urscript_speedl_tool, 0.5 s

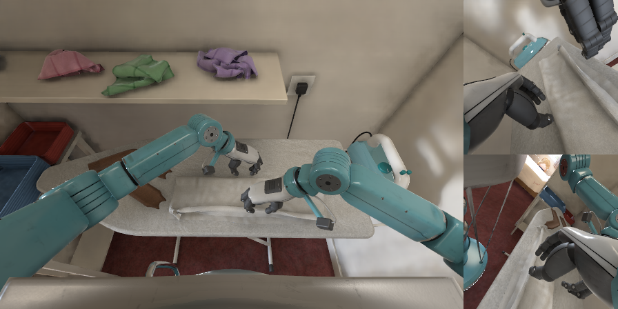R 75 523 199, -1 100 0, -99 -1 15, 26, tips 15 26 125, 21 68 125, 4 67 125. L 40 564 336, 0 100 0, -99 0 -14, 34, tips 15 -22 124, 21 -71 126, 4 -71 125. Base. Head 0 54. Camera 1516, 0 81 58, 100 0 0

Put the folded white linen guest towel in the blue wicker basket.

speedl(in_tool([-0.002, 0.007, 0.007, 0.01, 0.00, 0.00]), a=5) # right
rq_move(157) # right
set_thumb([0.000, -0.011, 0.000]) # right
set_index([-0.001, 0.011, 0.000]) # right
set_middle([0.000, 0.011, 0.000]) # right
speedl(in_tool([0.001, -0.003, 0.001, 0.00, 0.00, 0.00]), a=5) # left
rq_move(156) # left
set_thumb([0.000, 0.005, 0.000]) # left
set_index([0.000, -0.005, 0.000]) # left
set_middle([0.000, -0.005, 0.000]) # left
set_base([0.000, 0.000, 0.000])
set_head([0.00, 0.00])
